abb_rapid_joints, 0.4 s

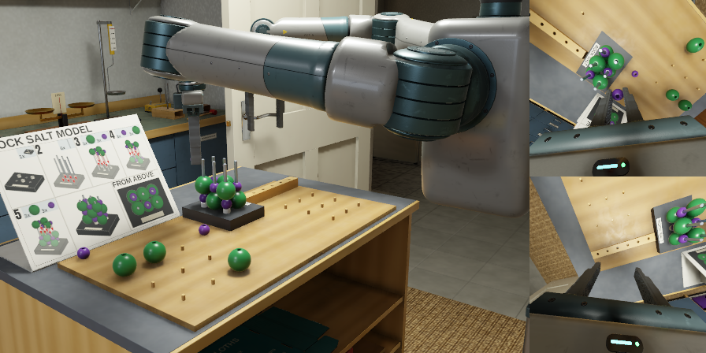R joints 100 30 -98 67 -81 91 -119, 750 -260 215, 0 0 -100, 42 91 0, 80. L joints 98 12 -99 67 -80 86 -80, 722 45 185, 0 0 -100, -72 70 0, 25. Torso joints 750. Base. Camera -219 942 502, 61 -75 -27, -78 -63 -2
T_ROB_R: MoveAbsJ [99.8,30.5,-97.6,66.6,-81.3,90.7,-119.3], vmax, fine, tool0;
T_ROB_R: g_MoveTo 80.0;
T_ROB_L: MoveAbsJ [98.5,12.2,-99.3,67.1,-79.7,86.3,-80.4], vmax, fine, tool0;
T_ROB_L: g_MoveTo 24.5;
Set_torso [750.0];
Set_base [0.0,0.0,0.0];

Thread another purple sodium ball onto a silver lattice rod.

T_ROB_L: MoveAbsJ [98.9,3.3,-98.0,61.6,-78.8,87.7,-77.5], vmax, fine, tool0;
T_ROB_L: g_MoveTo 22.1;
